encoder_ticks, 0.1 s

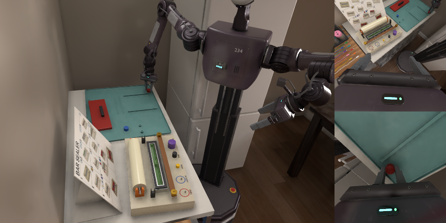R joints 59 130 -140 102 -14 7 47, -68 -559 905, 0 -1 -100, 18 -98 1, 26. L joints 138 65 -127 102 -62 54 49, 469 217 1288, -2 -67 -74, -100 3 0, 110. Torso joints 877. Base. Camera 1319 244 1830, -75 -35 -57, -46 89 6
2715,3522,455,3211,1889,2129,2587,26,3618,2789,608,3207,1342,2661,2601,110,877,0,0,2048

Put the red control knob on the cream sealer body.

2692,3537,479,3226,1883,2135,2586,18,3618,2789,608,3207,1342,2661,2600,110,878,0,0,2048
